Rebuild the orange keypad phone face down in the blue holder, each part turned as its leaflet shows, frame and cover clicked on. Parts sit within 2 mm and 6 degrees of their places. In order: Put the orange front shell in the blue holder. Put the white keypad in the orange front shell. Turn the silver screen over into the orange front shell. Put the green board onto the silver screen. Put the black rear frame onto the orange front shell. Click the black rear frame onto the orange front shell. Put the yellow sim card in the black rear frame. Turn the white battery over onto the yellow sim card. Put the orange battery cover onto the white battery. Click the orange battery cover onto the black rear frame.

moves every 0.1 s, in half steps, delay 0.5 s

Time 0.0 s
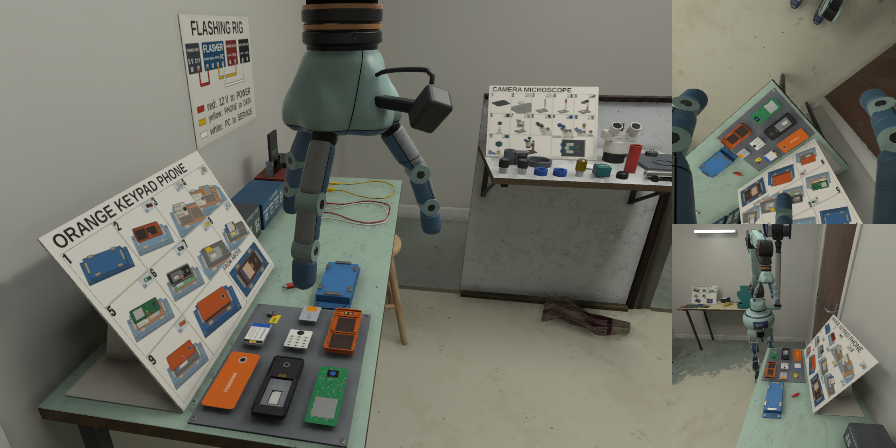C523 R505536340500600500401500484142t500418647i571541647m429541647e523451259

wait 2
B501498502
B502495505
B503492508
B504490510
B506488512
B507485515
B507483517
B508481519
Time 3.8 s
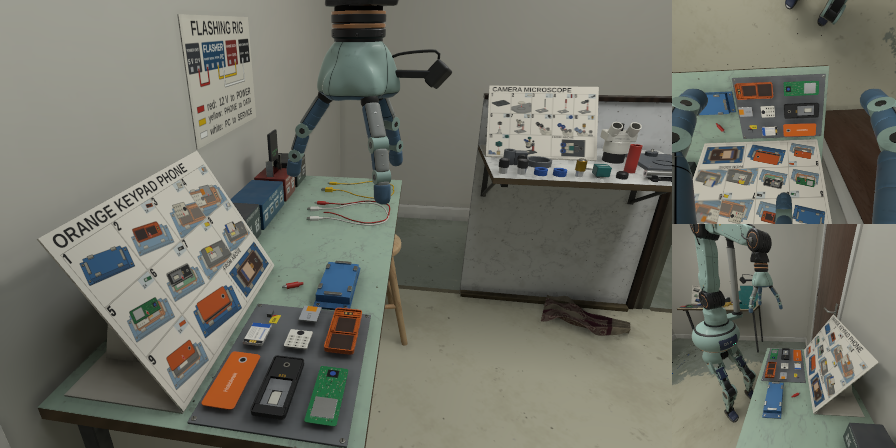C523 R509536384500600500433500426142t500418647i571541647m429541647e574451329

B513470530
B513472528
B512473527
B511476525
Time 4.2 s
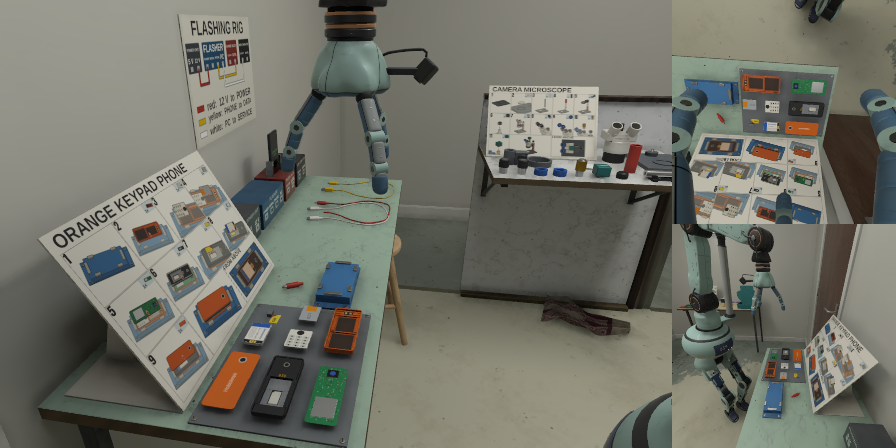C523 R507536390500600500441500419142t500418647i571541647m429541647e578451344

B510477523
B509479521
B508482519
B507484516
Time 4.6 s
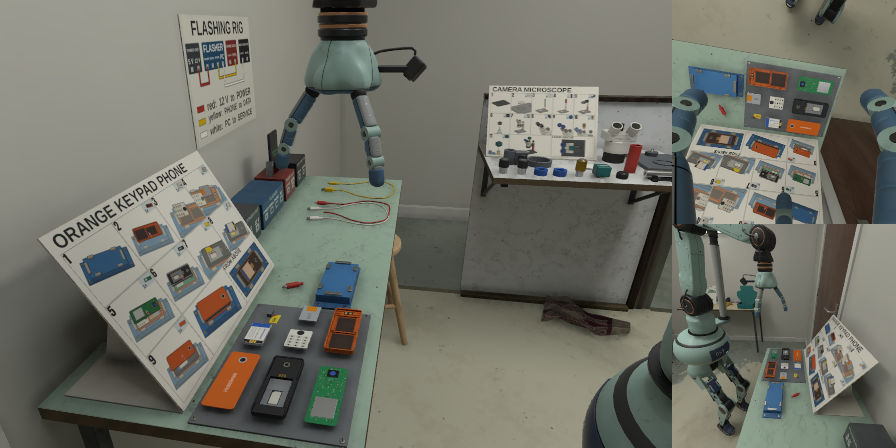C523 R505536396500600500449500414142t500418647i571541647m429541647e580451356

B506486514
B505488512
B504491509
B503493507
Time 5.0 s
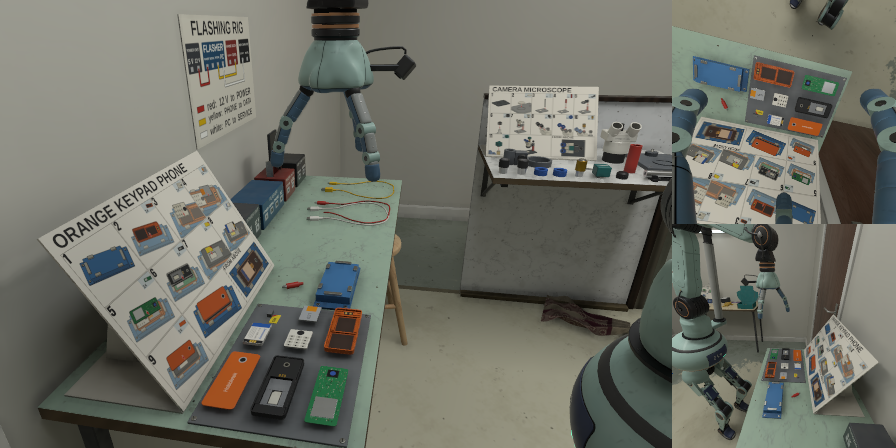C523 R503536400500600500455500411142t500418647i571541647m429541647e580451366

B502496504
B501498502
hold
hold
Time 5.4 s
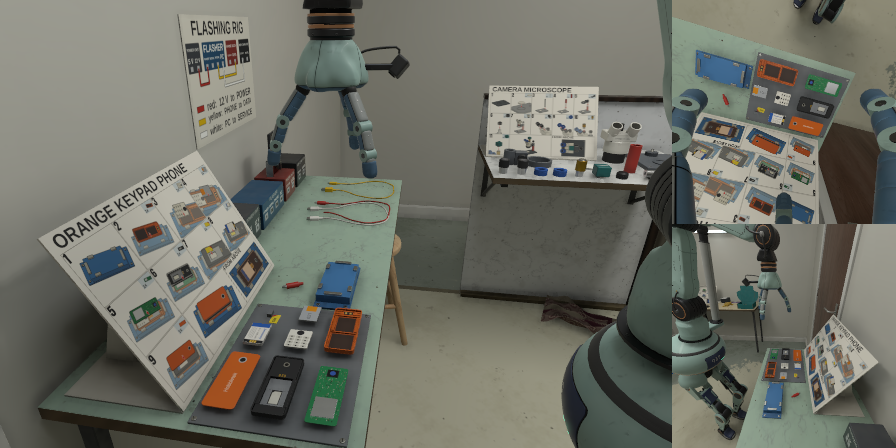C523 R502536402500600500459500409142t500418647i571541647m429541647e580451372

hold
hold
hold
hold
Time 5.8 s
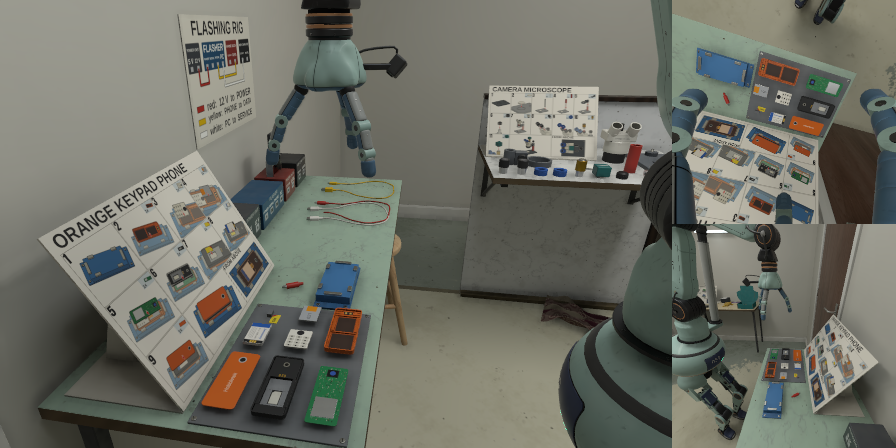C523 R501536403500600500460500409142t500418647i571541647m429541647e580451374

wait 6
R500522494500514500500t500509500i492495500m508495500
R498546486500530500500t500512500i490494500m510494500
R499566480500542500500t500511500i490495500m510495500
R499582476500548500500t500508499i491495499m509495499
R497596474500552500500t500506500i491495500m509495500
R499604476500556500500t500505500i492495500m508495500
R499608482500560500500t500506500i496498500m504498500
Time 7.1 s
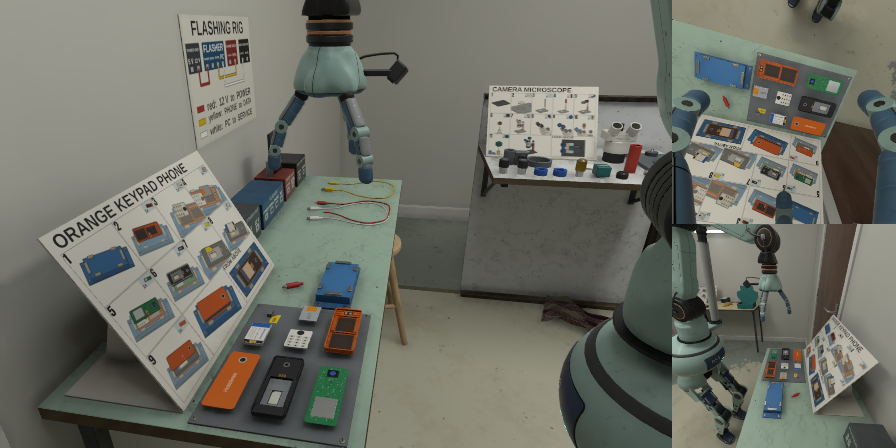C523 R501539402500600500453500412137t500423647i566538647m434538647e580451374

R498610486500562502500t500507500i497498500m503498500
R500606490500562502500t500505501i489493500m511493500
R500600490500560502500t500501500i499499500m501499500
R500588492500556500500i498499500m502499500
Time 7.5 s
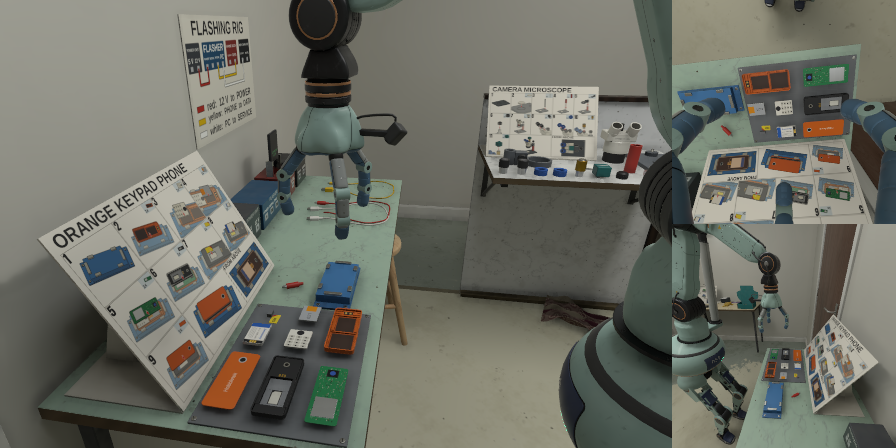C523 R501558397500600500424500435111t500434647i554531647m446531647e574453375

R500572494500550500500t500501500i504503500m496503500
R500550496500542502500t500501500
R500534496500534502500
R500520498500520500500
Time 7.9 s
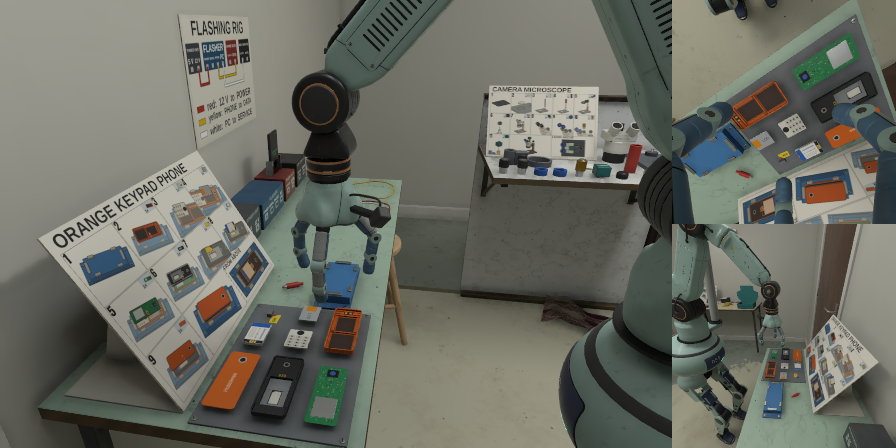C523 R501582394500600500403500476095t500441647i547527647m453527647e563458377

R500508500500508500500
R500502500
hold
hold
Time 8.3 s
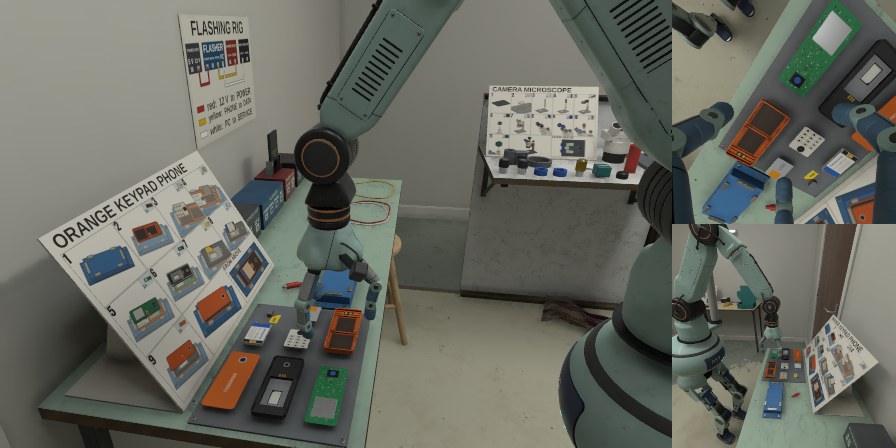C523 R501596393500600500401500512099t500442647i549529647m451529647e553465379

Ri482489500m518489500
Ri483490500m517490500
Ri484490500m516490500
Ri486492499m514492499
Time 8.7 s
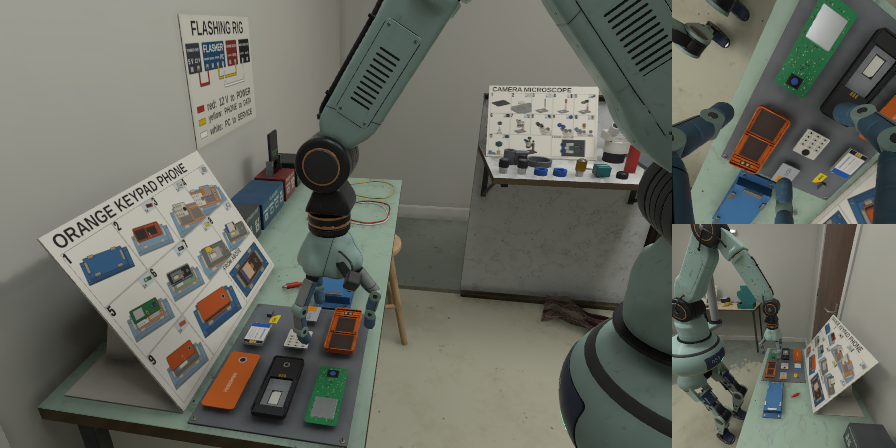C523 R501598393500600500402500518099t500442647i550529647m450529647e552466380

Ri489494499m511493499
hold
Ri496498500m504498500
hold
hold
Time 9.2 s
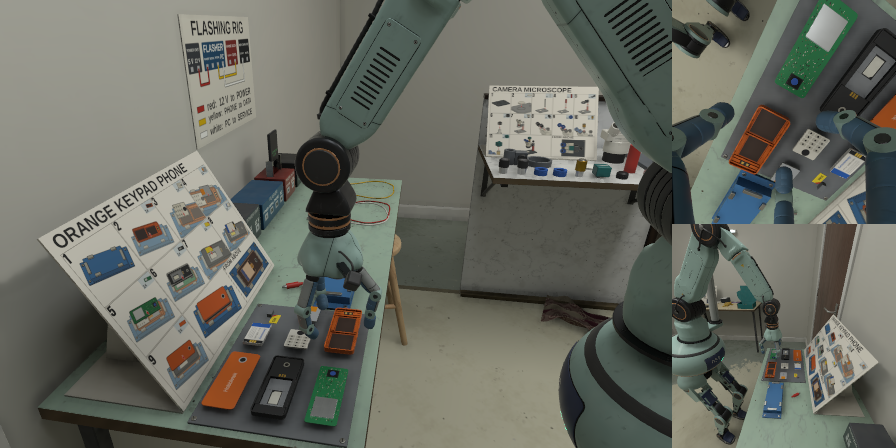C523 R501598393500600500402500518075t500442647i534520647m466520647e552466380

R500508514
R499520532
R500530550
R500538560
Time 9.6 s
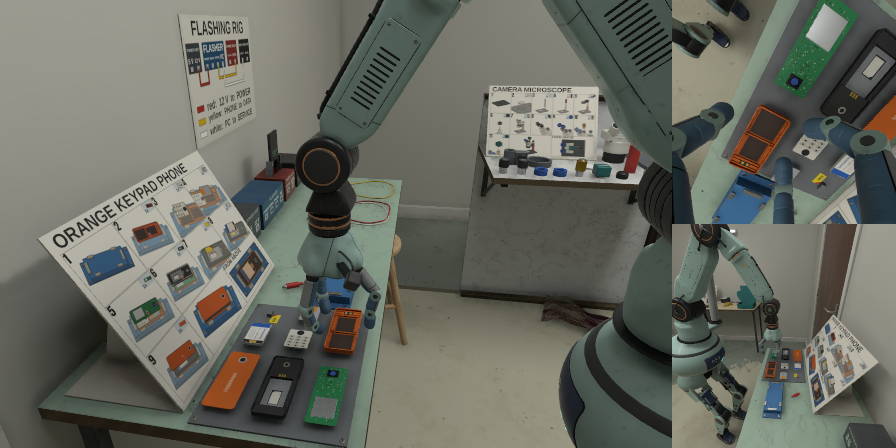C523 R501598393500600500402500518059t500442647i524514647m476513647e552466380

R500544556
R499546542
R501540522
R500528508
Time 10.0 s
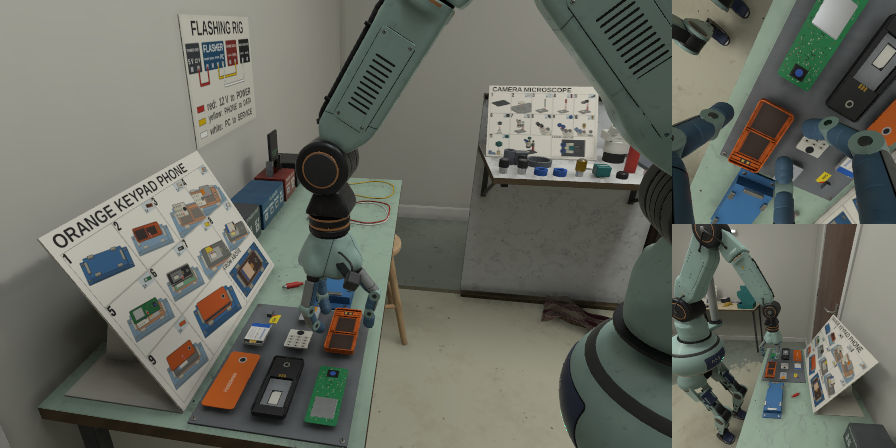C523 R501601397500600500402500518059t500442647i523514647m477513647e550468382

R500516502
hold
R500502498
hold
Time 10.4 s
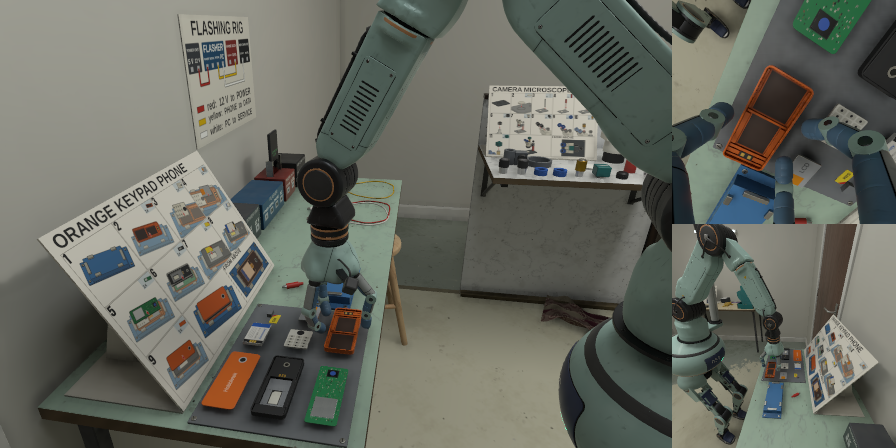C523 R501610408500600499402501518059t500442647i523514647m477513647e545474389

R500500500
hold
Rt500503500i499499500m501499500
hold
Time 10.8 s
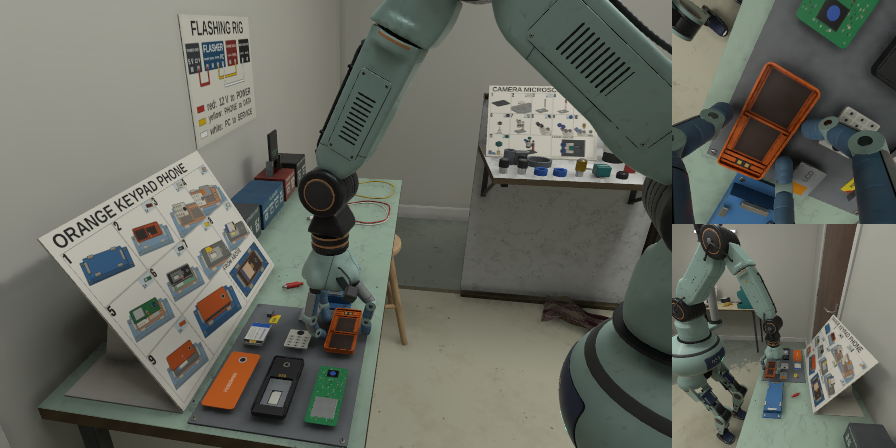C523 R501613408500600500402500518059t500442647i523514647m477513647e543477390

Rt500503500
Rt500503500
Rt500503500i499500500m501500500
Rt500503500
Rt500503500
Rt500503500i499499500
Rt500503500m501499500
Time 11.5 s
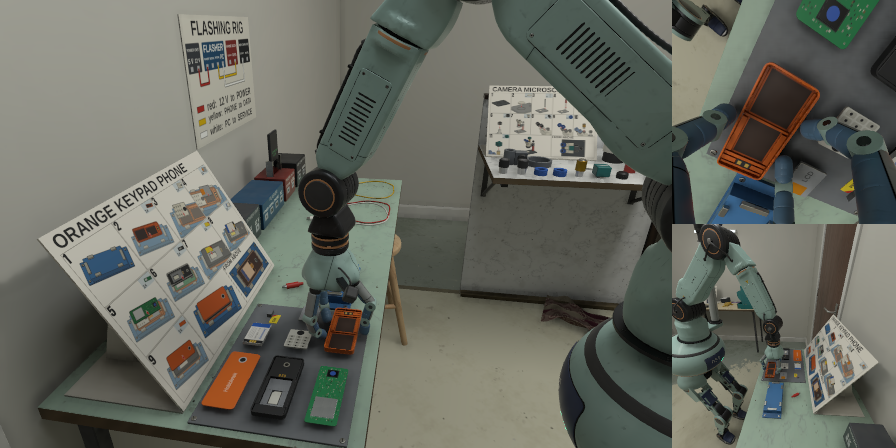C523 R501613408500600500402500518055t500445647i522513647m478513647e543477390

Rt500503500
Rt500503500
Rt500503500
Rt500503500
R500498500
R500484500
R500470506
R499464528
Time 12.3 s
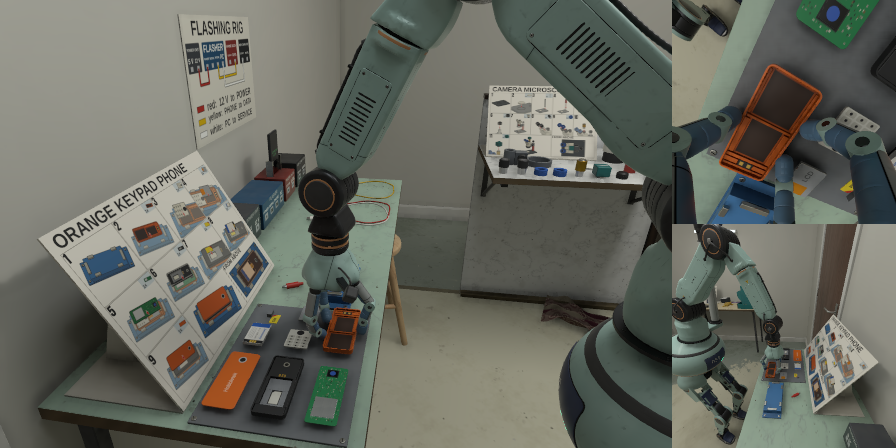C523 R501613408500600500402500518051t500449647i522513647m479513647e543477390

R498466556
R497478582
R495490600
R495496606
R497496604502498500500
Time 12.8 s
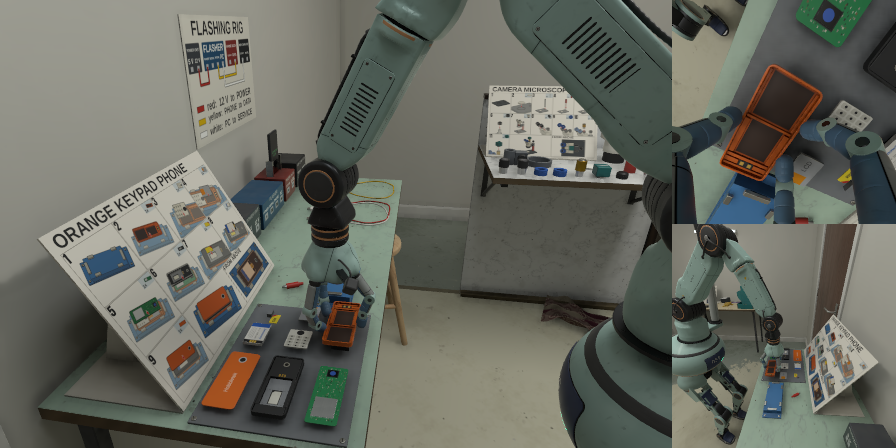C523 R500609409500600500402500518051t500449647i522513647m479513647e545475389

R497500590
R498504572
R498510548
R499514528
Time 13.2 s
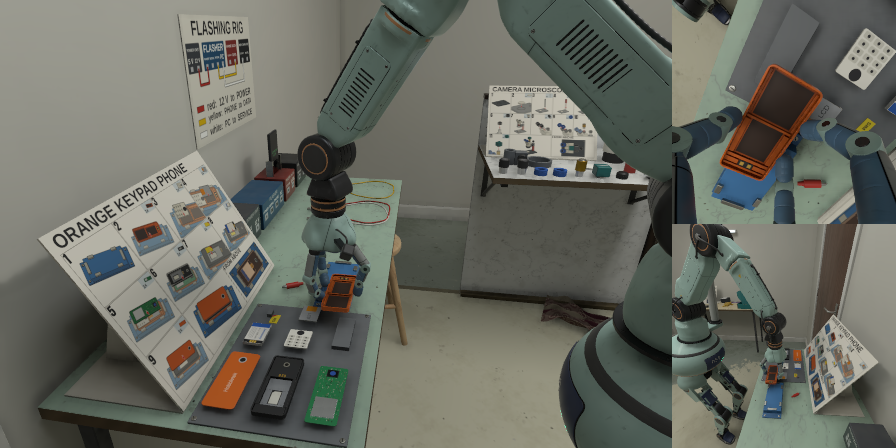C523 R500605428500600499402500518051t500449647i522513647m479513647e547476396

R500510512
R500506504
hold
hold
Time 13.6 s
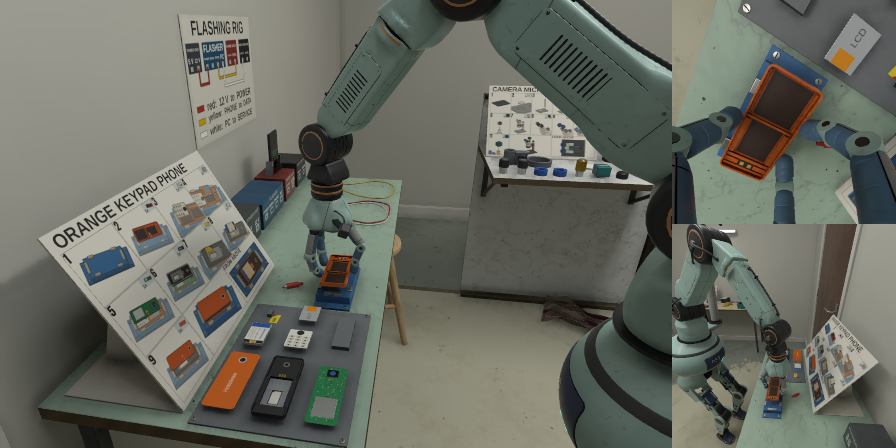C523 R499605446500600500401500517051t500449647i521513647m479513647e547481405

hold
R500508500
R502516498500502500500
R502516498
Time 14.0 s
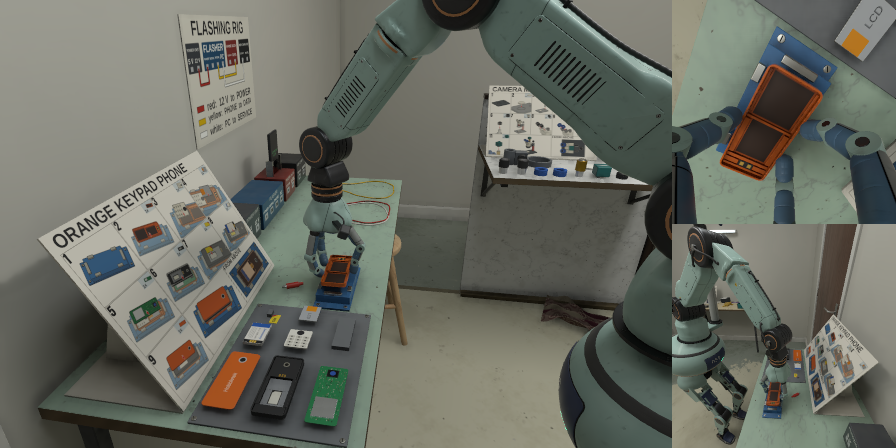C523 R499607449500600500401500517051t500449647i521513647m479513647e546484408

R500512498
R500508500500500498500
R500506500
hold
hold
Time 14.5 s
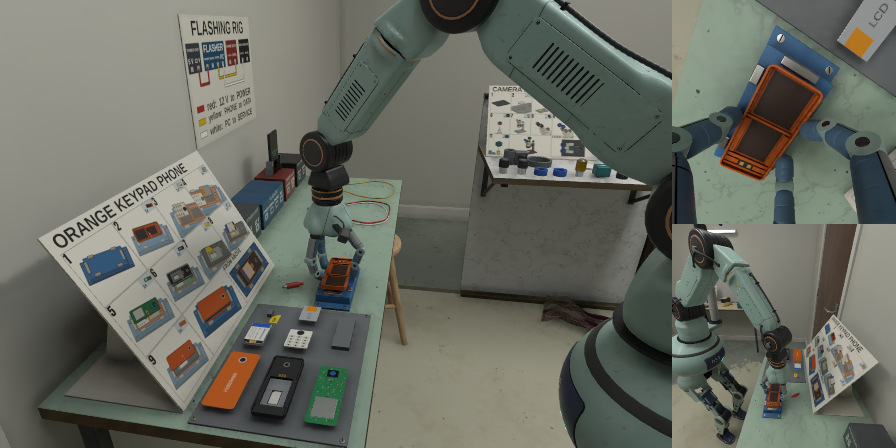C523 R499609448500600500402500518051t500449647i521513647m479513647e546485408

Rt500497500i501500500m499501500
hold
hold
Rt500497500
Ri502501500m498501500
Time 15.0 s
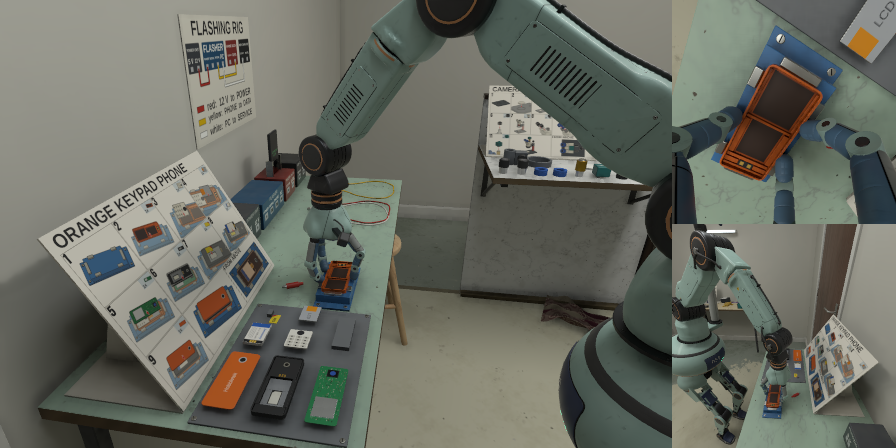C523 R499610448501600500402501518051t500449647i521513647m479513647e545486409

Rt500497500
hold
Rt500497500m499500501
hold
Rt500497500
hold
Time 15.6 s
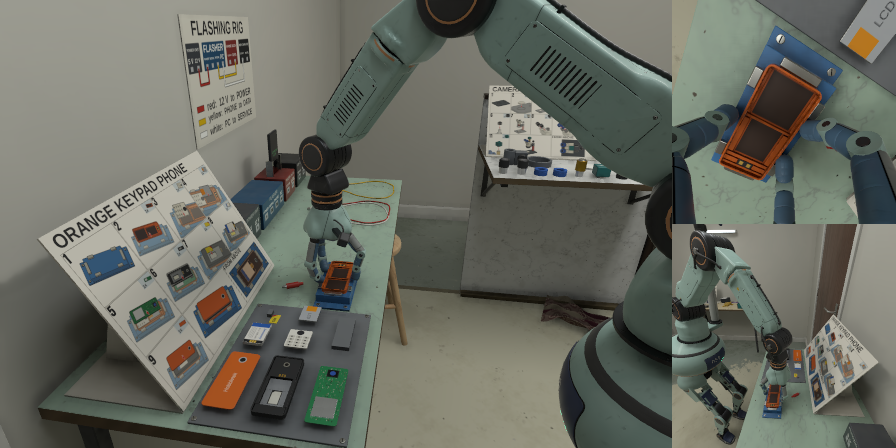C523 R499610448501600500402501518054t500445647i521513646m478513647e545486409

Rt500498500
Rt500497500i502500500m499500500
hold
Rt500497500
hold
Ri503500501
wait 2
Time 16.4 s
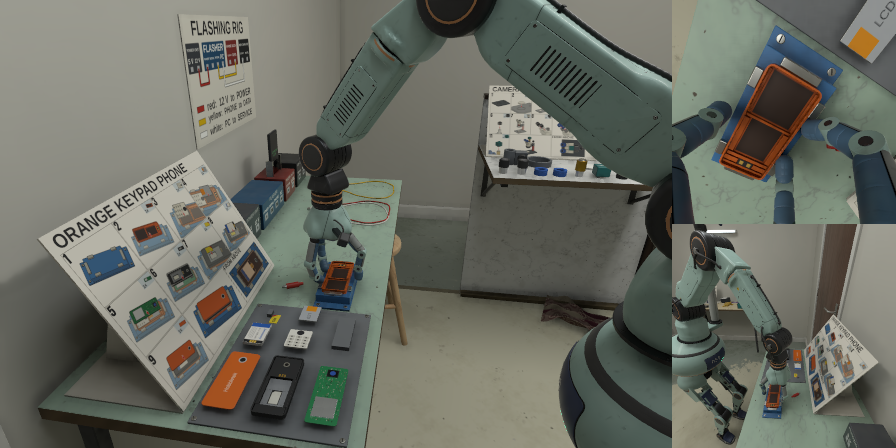C523 R499610448501600501402501518060t500438647i523514646m478513647e545486408

hold
hold
hold
Ri501501500
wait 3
Ri502500500
Rm499501500
hold
hold
Ri502501501
hold
hold
R500486500t500502499i504501501m495503500
R500474500500500502500i505502501m496502500
R500474500i503501501m498501500
R500486500i501500500
Ri499500500
hold
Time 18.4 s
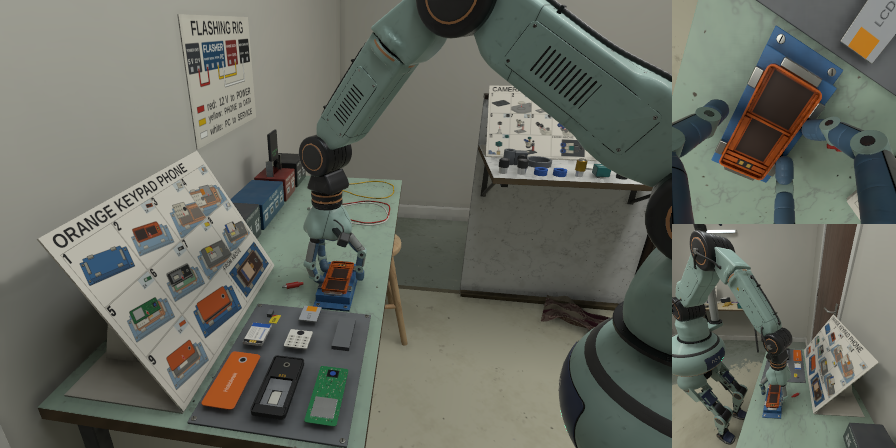C523 R499610448501600500402501518062t500437647i524514646m477514646e545486409

R498500496500494500500t500513500i504503490m495502490
R495502480500480500500t500517500i501501486m498500486
R489502462500464500500i501500488m499500488
R486504448500450500500t500512495i501500495m499501495
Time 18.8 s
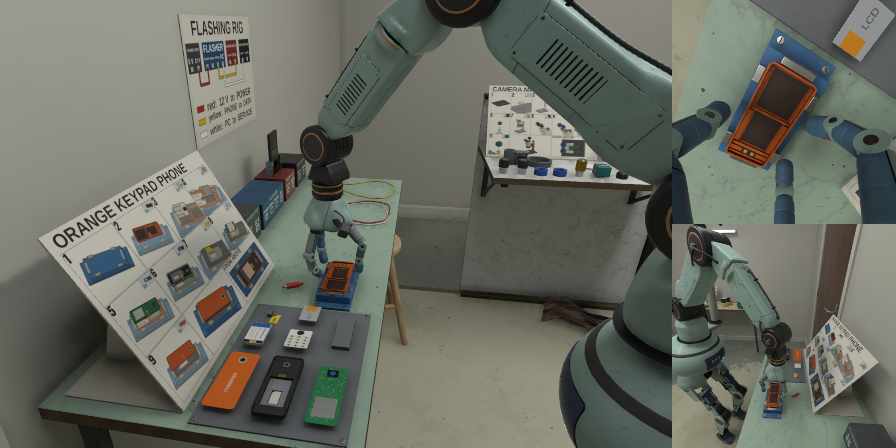C523 R499606448500600500402500518066t500439646i527515647m474516646e547483407

R482504435500442500500t500511490i500500498m500500498
R478504423500436500500t500512487
R477506415500430500500t500510495i495497497m505497497
R475506411500428500500t500497504i500500499m499500500
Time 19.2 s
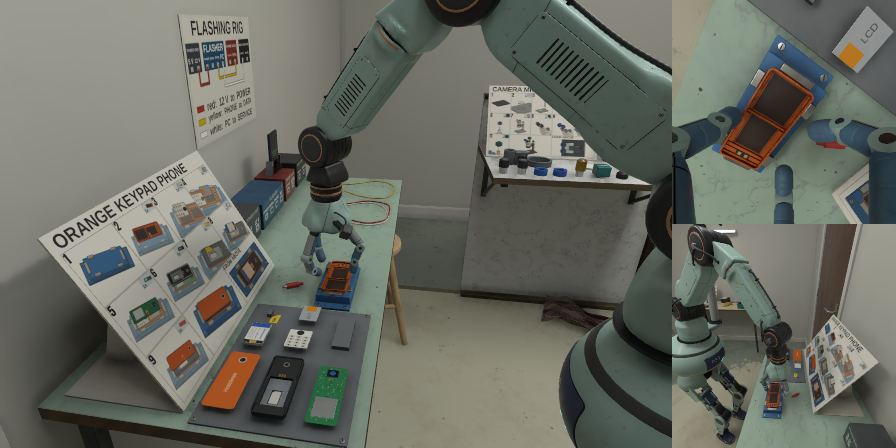C523 R498606445500600500400500508058t500452646i527516636m473515636e546483406

R477506413498428500500t500499502i501501500
R479506421498430500500t500501496i501501501m499501501
R480506431500432500500t500507494i493496497m507496497
R482508441500436500500t500501497i501500500m500501500
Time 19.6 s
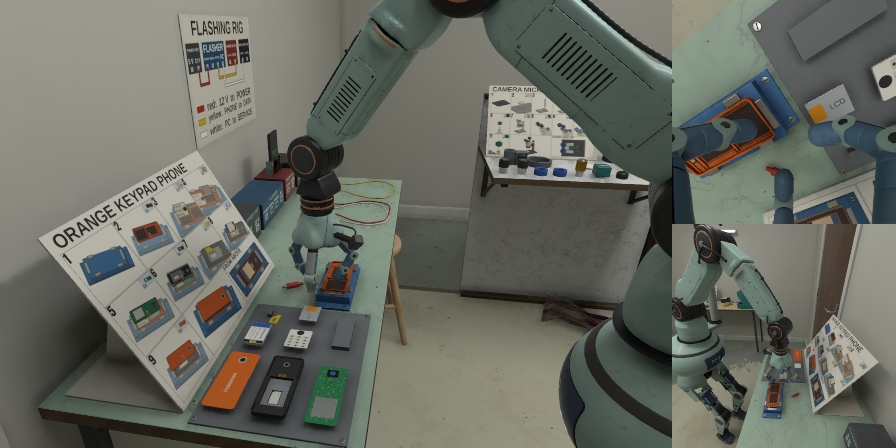C523 R494607430500600501407500463047t500467635i527516633m473515632e544481400

R486510452498442500500t500500498i502501501m498501501
R491510466498450500500
R495506478500462500500
R496504488500480500500
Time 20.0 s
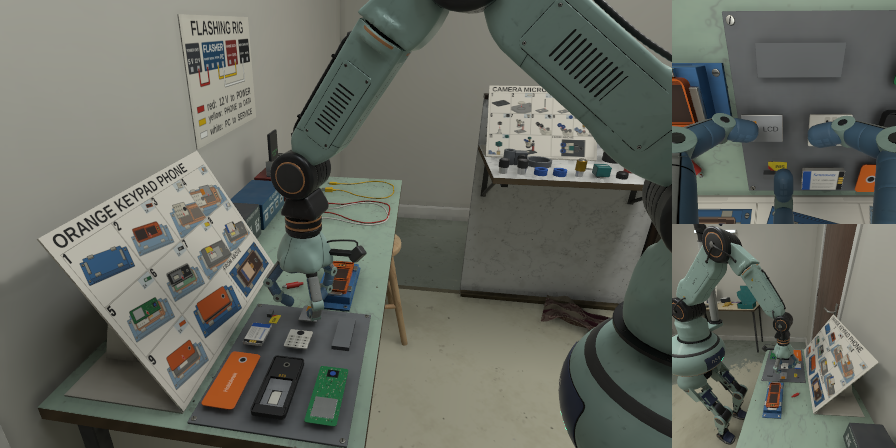C523 R489608412500600501440500420046t500468635i526515632m473515632e541479391

hold
R500500500
hold
hold
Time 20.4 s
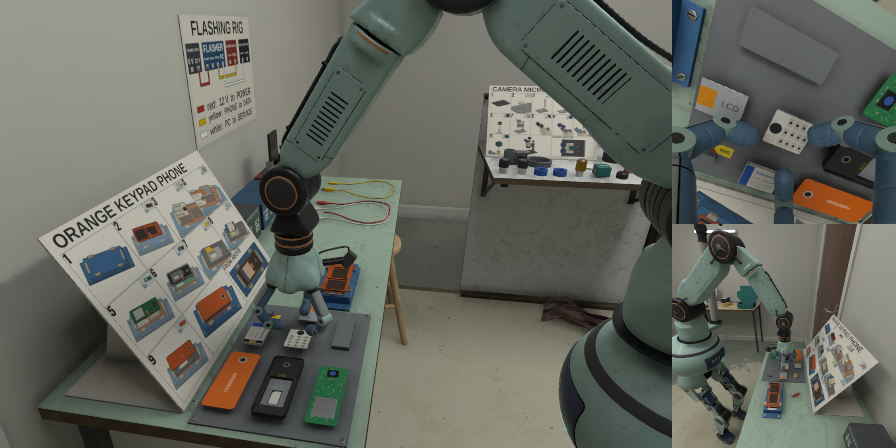C523 R486610403500600500477500403046t500469632i527515632m473515633e539480387

R500514500
R502526500
R502528500
R500520500
R500512500
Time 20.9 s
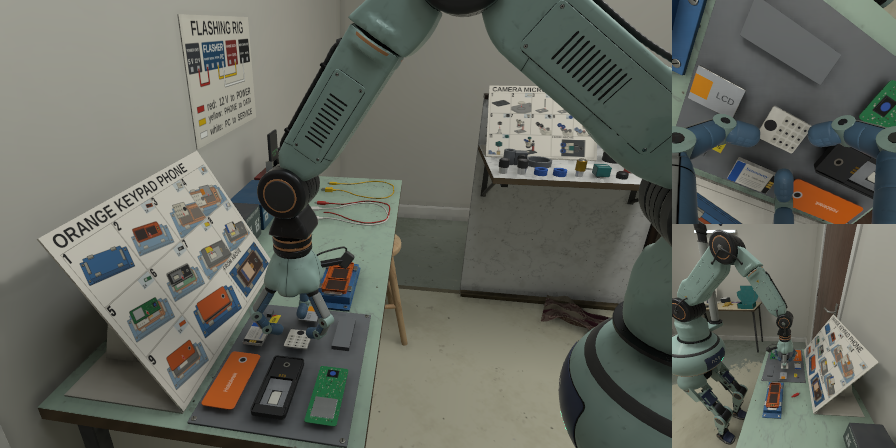C523 R486611402500600500483500402046t500469632i527516633m473515633e538480386

R500506500
hold
hold
hold
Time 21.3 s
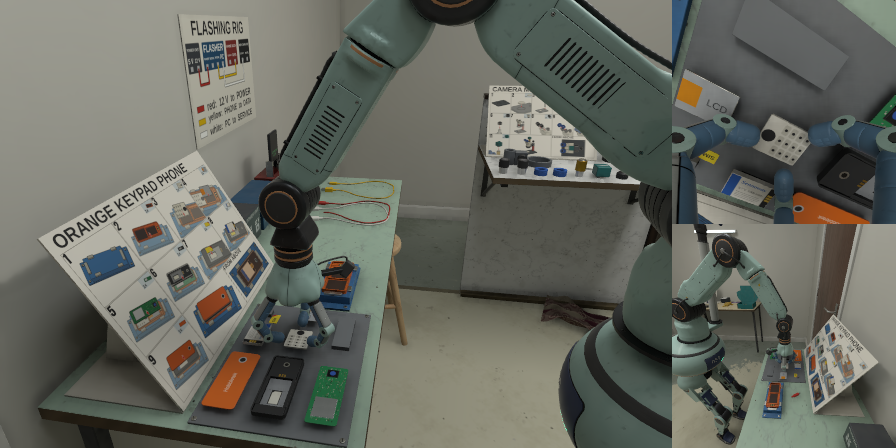C523 R486615402500600500482500402046t500469632i527516633m473515633e536483386

Rt500510500i491495500m509495500
Rt500501500i497499499m503499499
Rt500501500i499500500m501500500
Rt500501499i497499498m503499498
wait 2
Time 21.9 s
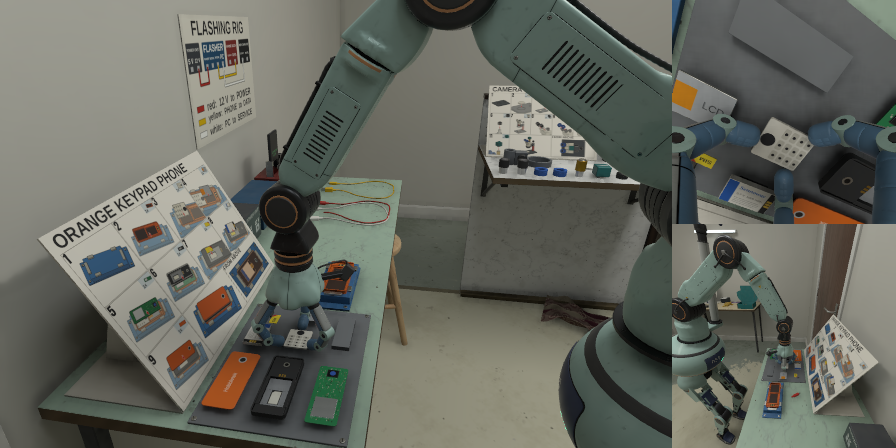C523 R486617402500600500482500402046t500469632i527516633m473515633e535484387

hold
hold
hold
hold
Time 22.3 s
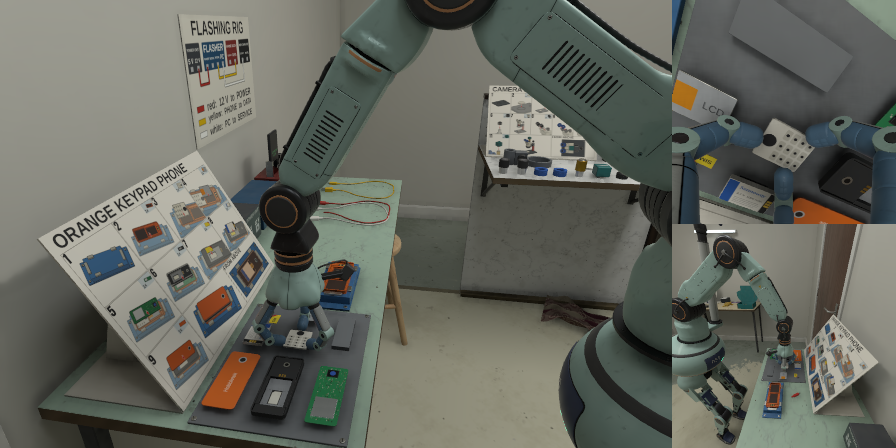C523 R486616402500600500482500402041t500472632i525514633m475514633e535484387

hold
R500488500
R502474502
R506462512
R511456526
R522466553
R532480575
R535490585
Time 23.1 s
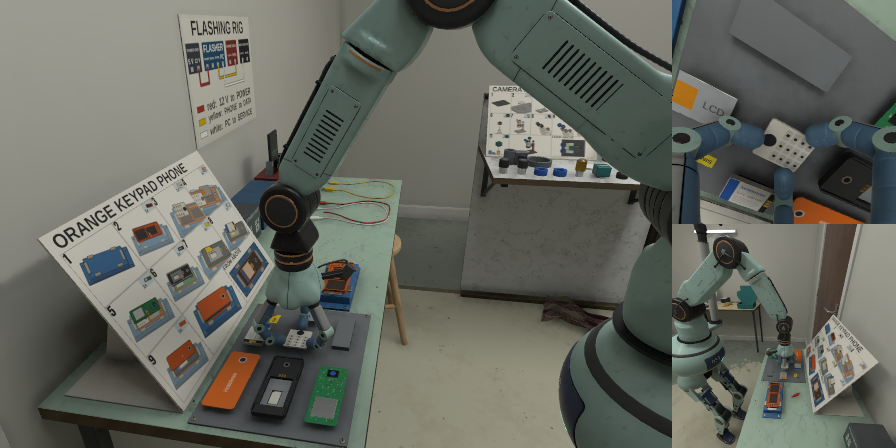C523 R486616402500600500482500402041t500473632i525514633m475514633e536483386

R522496555
R507500518
R500500500
R500500500500500500500
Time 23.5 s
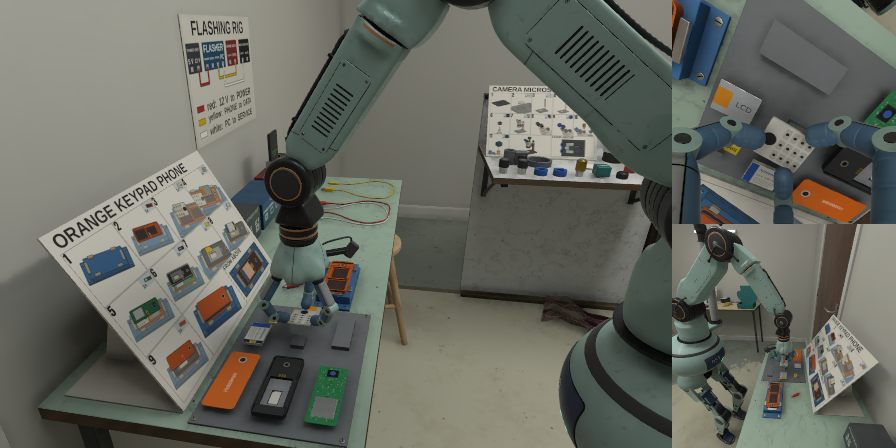C523 R489607408500600500482500402040t500474632i525514633m475514633e541478388

R502500504
R507500516
R513500532
R520498553
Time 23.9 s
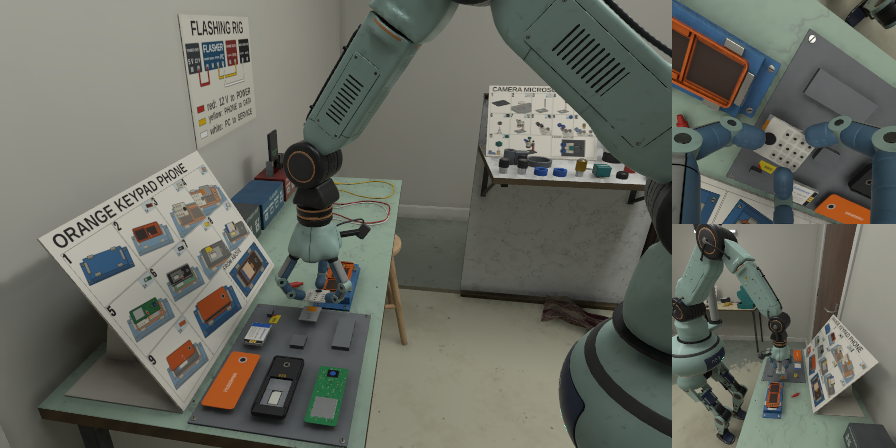C523 R494606420500600500482500402040t500474632i525514633m475514633e544477394

R528498565
R528502565
R524506557
R517510541
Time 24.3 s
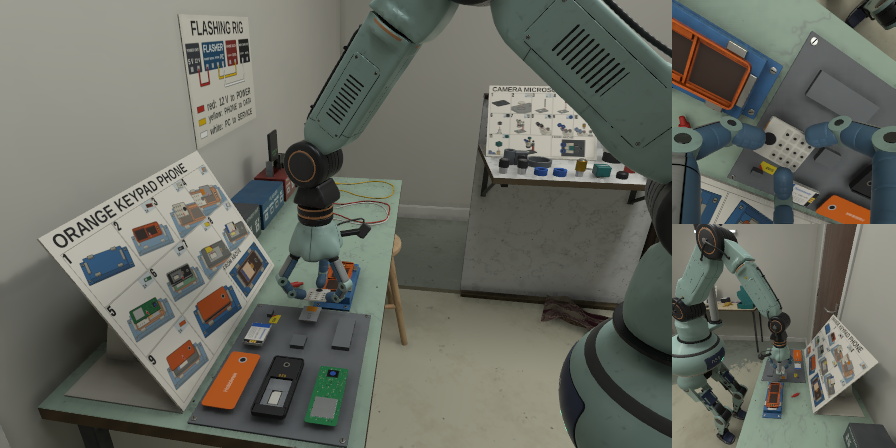C523 R495606421500600500482500402040t500474632i525514633m475514633e544477395

R511512522
R506508512
hold
hold
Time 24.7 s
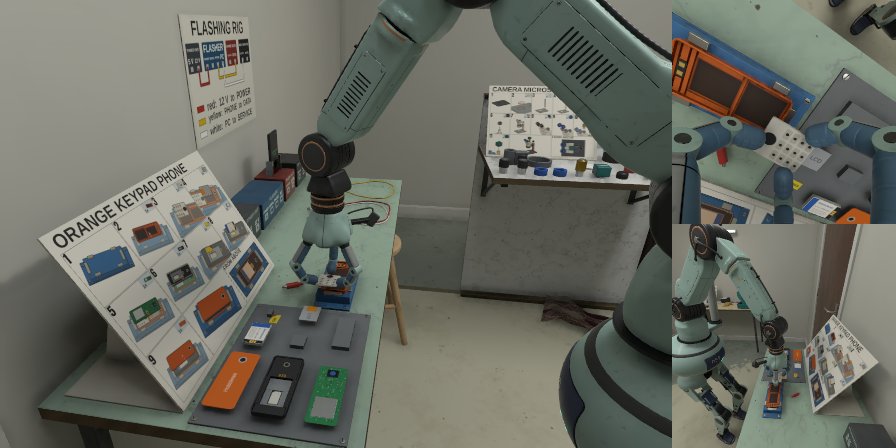C523 R500606434499600499482499402040t500474632i525514633m475514633e547478401

hold
R500510498
R500518498
R500516498500500498500
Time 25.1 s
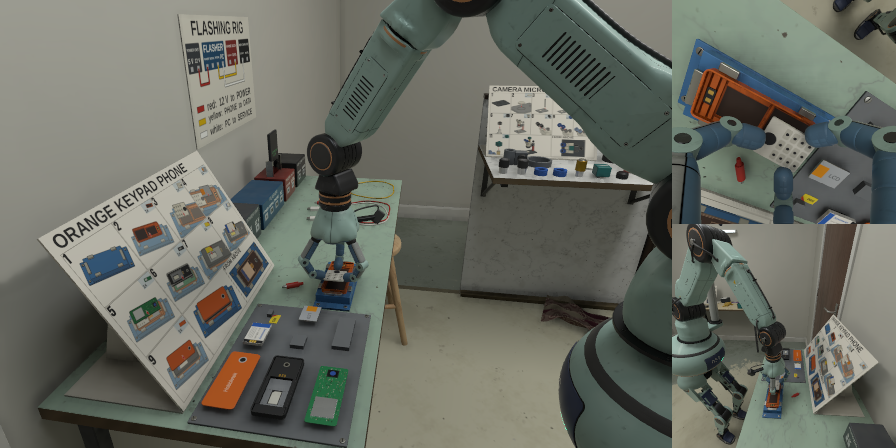C523 R502608440500600500482499402040t500474632i525514633m475514633e547480404

R500512500
R500508500
hold
hold
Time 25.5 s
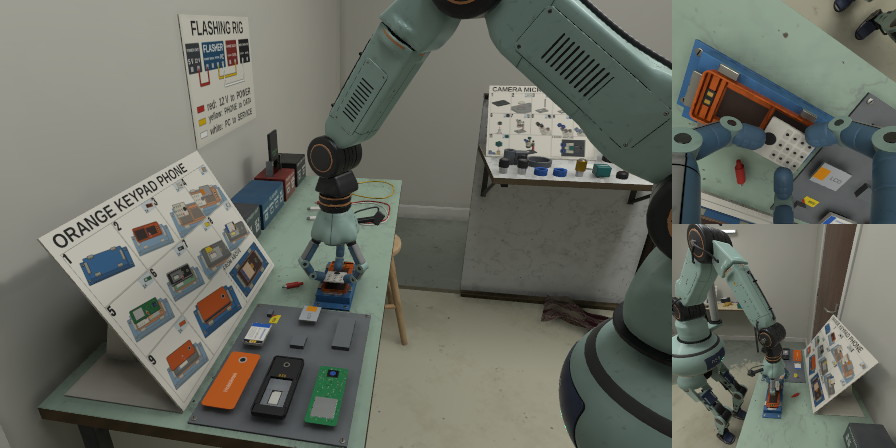C523 R503609440500600500482500402040t500474632i525514633m475514633e547481405

hold
hold
Rt500498500i499500499m500500499
Rt500495501i502502500m498502500
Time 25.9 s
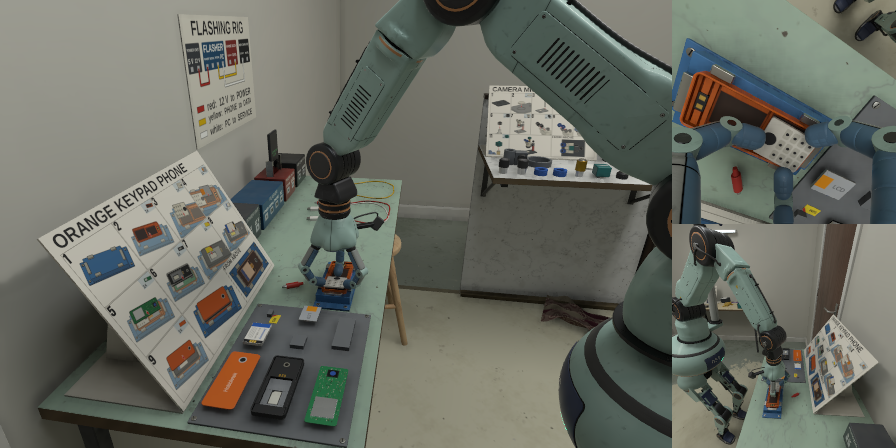C523 R502612440500600500482500402040t500474632i525514633m475514633e546483405

hold
Ri502502500m498502500
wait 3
R500494500
R500482500
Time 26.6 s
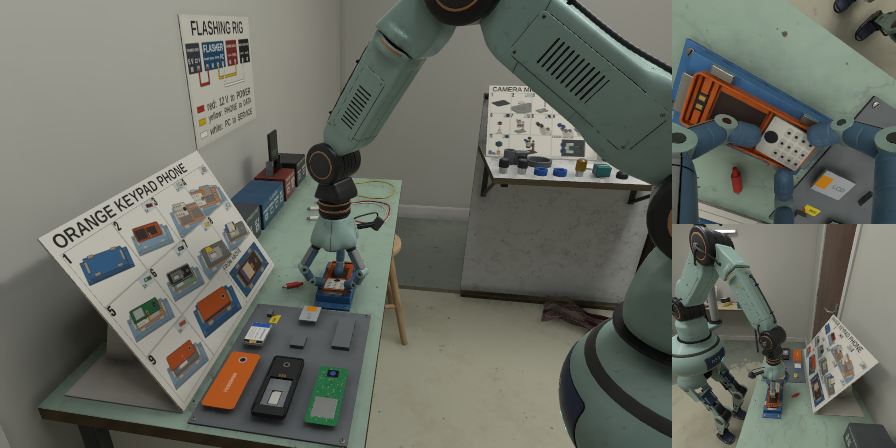C523 R503612440500600500482500402045t500469633i527515633m473515633e546483405

R500474500
R500474500
R500482500
R500490500
hold
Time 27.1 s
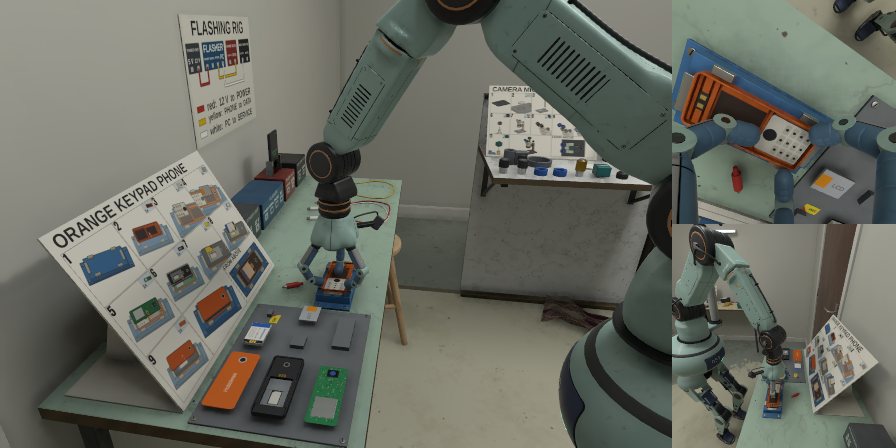C523 R503611440500600500482500402047t500469633i527516633m472516633e546482405

hold
R500500500502504500500i499499500m501499500
R496500496502520500500t500501499i498498499m503499499
R494502490500538500500t500505497i492495496m508495496
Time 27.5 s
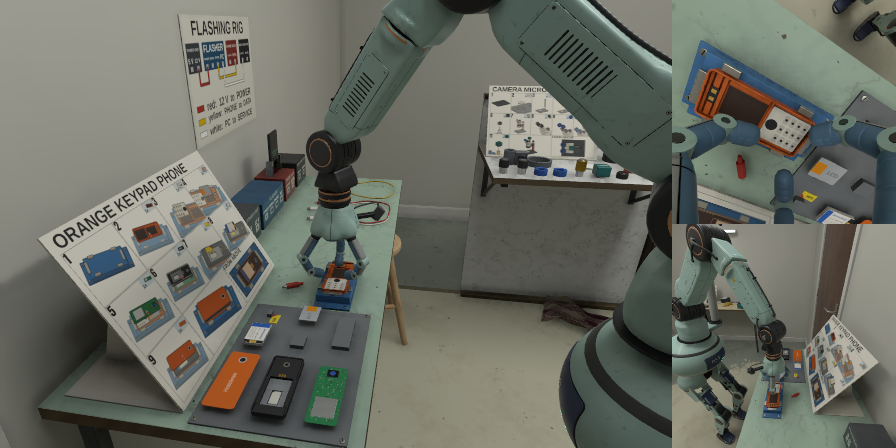C523 R503606440500600500482500402047t500469633i527516633m472516633e548479404

R492504486500552500500t500501499i497498499m503498499
R491504484500562500500t500505498i492496497m508495497
R489502482500568500500t500499501i503502502m497502502
R489502482500574500500m497502502
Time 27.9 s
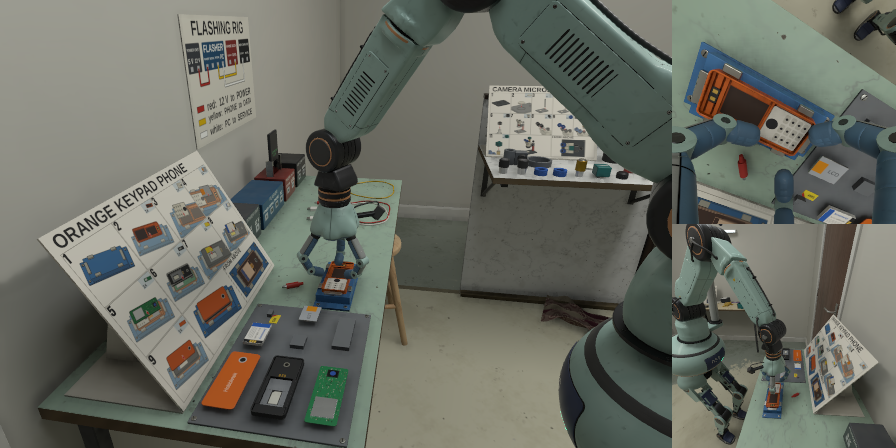C523 R502606440500600501479501402046t500469633i527516633m473516633e548479403

R489504480500580500500
R487504478500584500500t500499501
R485504473500588500500
R483506473500590500500
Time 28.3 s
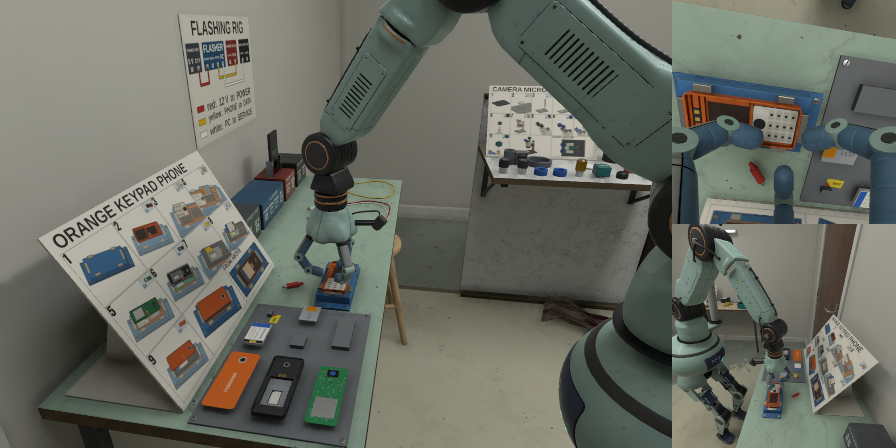C523 R501607437501600501441501419034t500473631i521512630m479512630e547479402

R485506473500592502500
R485504475500592502500
R487504478500592500500
R487506480500592500500
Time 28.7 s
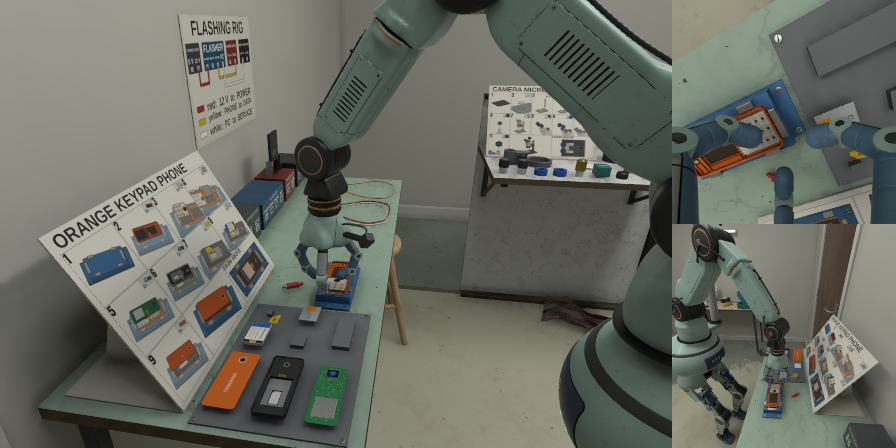C523 R498607432501600500406501467041t500471632i525514632m475514632e545480400

R489506482500590500500
R491506484500586500500
R491504484500582500500
R490504486500576502500
